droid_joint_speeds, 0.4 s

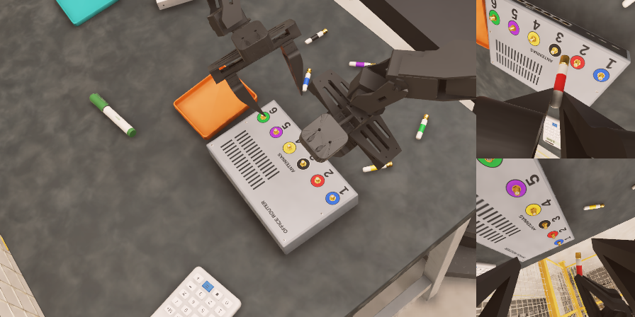R joints 27 30 78 43 59 -71, 494 -115 144, 0 66 -75, -98 14 12, 66. L joints 50 41 53 -9 57 61, 493 1 147, 41 -28 -87, -8 94 -34, 7. Camera 708 358 916, -11 -48 -87, -83 53 -18

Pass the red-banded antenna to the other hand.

[-0.07, 0.21, -0.39, -0.38, 0.33, -0.25, 0.01, 0.20, 0.28, -0.38, -0.76, 0.34, 0.36, 0.96]
